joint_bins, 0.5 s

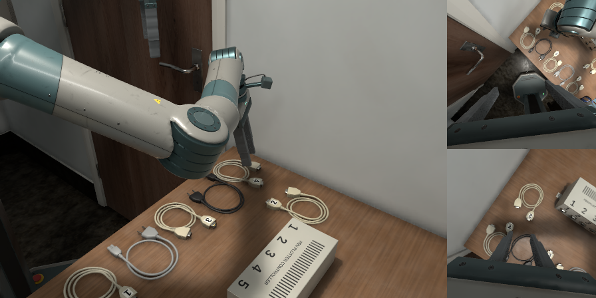R joints 63 23 -79 96 -128 94 -83, 636 -107 137, 20 -12 -97, -47 -88 1, 48. L joints 133 20 -124 129 116 -56 88, 428 78 401, 0 0 -100, 0 -100 0, 128. Torso joints 838. Camera 342 -934 763, 22 79 -57, 96 -26 0

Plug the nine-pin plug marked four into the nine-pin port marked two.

117 110 118 87 113 103 128 95 128 128 128 128 128 128 128 255 128
